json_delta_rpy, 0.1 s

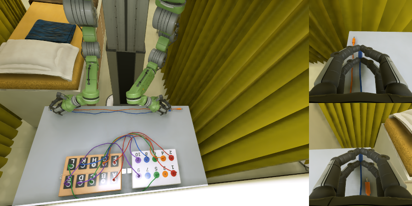R 347 -393 60, -1 -86 -50, -100 1 -1, 0, tips 18 -6 146, 18 5 146, -18 8 146, -18 -8 147. L 359 259 61, 2 86 -50, 100 -2 0, 0, tips 18 4 146, 18 -7 146, -18 -8 147, -18 8 147. Base. Camera 795 4 851, -51 19 -84, 10 98 16

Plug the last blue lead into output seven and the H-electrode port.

{"right": {"position": {"x": 0.3, "y": 0.8, "z": 1.5}, "thumb": {"thumb_x": 0.0, "thumb_y": 1.0, "thumb_z": -1.0}, "index": {"index_x": 0.0, "index_y": -2.2, "index_z": -0.9}, "middle": {"middle_x": 0.0, "middle_y": -1.1, "middle_z": 0.0}, "ring": {"ring_x": 0.0, "ring_y": 1.0, "ring_z": -0.9}}, "left": {"position": {"x": -0.3, "y": -0.2, "z": 1.6}, "thumb": {"thumb_x": 0.0, "thumb_y": -1.1, "thumb_z": -1.2}, "index": {"index_x": 0.0, "index_y": 1.1, "index_z": -1.0}, "middle": {"middle_x": 0.0, "middle_y": 1.0, "middle_z": -1.0}, "ring": {"ring_x": 0.0, "ring_y": -1.0, "ring_z": -1.0}}}
